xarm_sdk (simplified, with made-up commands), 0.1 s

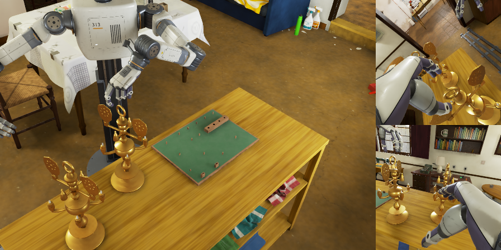R 551 -425 1178, 2 69 -72, 79 44 44, 96, tips 15 -12 123, 21 106 124, 4 106 125, -13 107 122, -28 104 102. L 605 -4 1285, 5 -9 -99, -46 88 -10, 68, tips 15 -5 125, 24 -87 126, 7 -88 125, -10 -41 66, -22 -39 59. Base. Camera 1735 -72 2156, -72 21 -66, 25 97 4
right.set_servo_cartesian([550.6, -425.3, 1178.4, 148.9, -32.3, 136.9])
right.set_gripper_position(850)
right.move_thumb(15.0, -12.0, 123.1)
right.move_index(21.1, 105.7, 124.2)
right.move_middle(4.0, 106.3, 125.3)
right.move_ring(-12.5, 106.7, 121.6)
right.move_little(-28.1, 104.4, 102.2)
left.set_servo_cartesian([605.0, -3.5, 1285.4, -174.2, 0.0, -152.3])
left.set_gripper_position(598)
left.move_thumb(15.4, -5.2, 124.6)
left.move_index(23.9, -87.4, 125.7)
left.move_middle(6.9, -88.0, 125.1)
left.move_ring(-10.2, -40.6, 66.4)
left.move_little(-21.7, -39.5, 59.4)
base.move(0.0, 0.0, 0.0)

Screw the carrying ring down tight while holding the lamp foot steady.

right.set_servo_cartesian([550.3, -425.4, 1178.4, 148.9, -32.3, 136.9])
left.set_servo_cartesian([599.7, 30.6, 1285.4, -174.2, 0.0, -149.8])
left.set_gripper_position(595)
left.move_thumb(15.5, -5.2, 124.6)
left.move_index(23.8, -87.5, 125.6)
left.move_middle(6.8, -88.2, 125.1)
left.move_little(-21.7, -39.6, 58.9)
base.move(3.3, -6.6, -2.0)
